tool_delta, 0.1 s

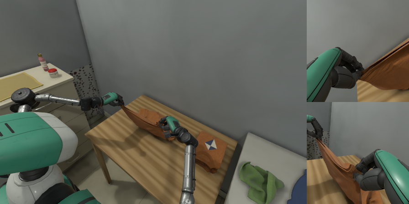R 57 615 551, -51 76 39, -1 -46 89, 0, tips 18 50 120, 21 60 126, 4 54 124, -13 51 122, -28 53 109. L -193 602 716, 40 84 38, -60 55 -59, 0, tips 14 -52 120, 24 -56 126, 4 -54 125, -12 -49 122, -28 -51 109. Base. Camera 812, 2 63 78, 100 -3 0

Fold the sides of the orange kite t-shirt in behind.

R502491508502499496500t502523487i498477490m500494496r500501500l500501500 L501513504498501502500t505479487i495521490m501508496l500500500 B500500500
